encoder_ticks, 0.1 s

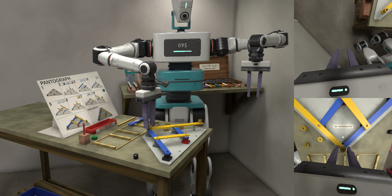R joints 85 40 -96 96 -95 81 5, 477 -188 61, 0 1 -100, 78 -62 0, 34. L joints 117 76 -114 125 -83 89 29, 351 328 168, 0 0 -100, -32 -95 0, 31. Torso joints 320. Base. Camera 1601 -176 435, -98 -2 -22, -1 100 -2
3011,2506,955,3145,967,2965,2105,34,3384,2915,756,3475,1104,3059,2381,31,320,0,0,2048

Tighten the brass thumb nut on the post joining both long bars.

3011,2507,954,3146,968,2966,2106,0,3384,2915,756,3475,1104,3058,2381,31,320,0,0,2048
